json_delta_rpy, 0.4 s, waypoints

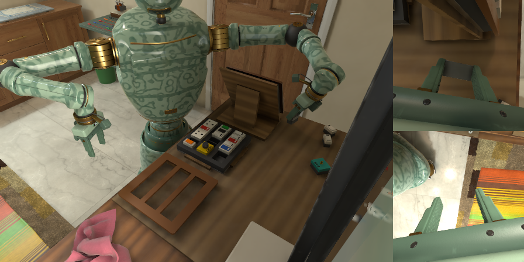R 382 -318 111, 0 0 -100, 83 -56 0, 57. L 460 427 132, -35 -17 -92, -36 93 -4, 45. Base. Camera 1133 -191 740, -73 24 -64, 31 95 -1

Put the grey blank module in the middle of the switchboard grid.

{"right": {"position": {"x": -0.3, "y": -0.2, "z": -0.2}, "rotation": {"roll": 0.1, "pitch": 0.0, "yaw": 0.0}}, "left": {"position": {"x": 28.9, "y": -141.5, "z": 46.3}, "rotation": {"roll": 0.6, "pitch": -3.8, "yaw": -27.6}, "grip": 0.32}}
